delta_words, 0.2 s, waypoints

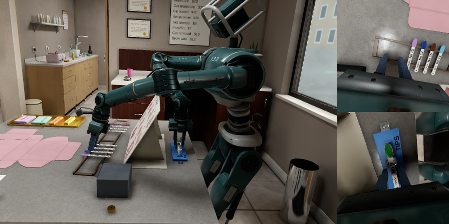R 79 492 1178, 0 99 11, 100 -1 6, 28. L -296 449 991, -27 96 2, 6 0 100, 28. Base. Camera 547, 1 28 96, 100 -5 0

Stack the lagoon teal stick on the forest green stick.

R up 15 away 1 L right 0 B500500500
